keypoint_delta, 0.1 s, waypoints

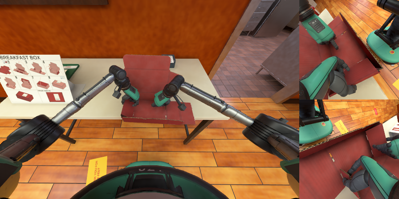R 93 514 365, 34 86 39, -89 43 -18, 27, tips 19 31 124, 18 44 123, -1 102 124, -10 43 56, -22 42 51. L -124 490 349, -41 91 0, -91 -41 -2, 30, tips 15 -15 124, 14 -76 124, 6 -44 70, -10 -41 62, -21 -39 56. Base. Head 0 48. Camera 1349, 0 79 62, 100 0 0

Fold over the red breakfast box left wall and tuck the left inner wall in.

R500513501495503492524492497t500528488i503481490m503506500r500499500l501499502 L493509502513504497482491496t501482497i502515498m500501500r500500500l500499499 B500500500 E502500
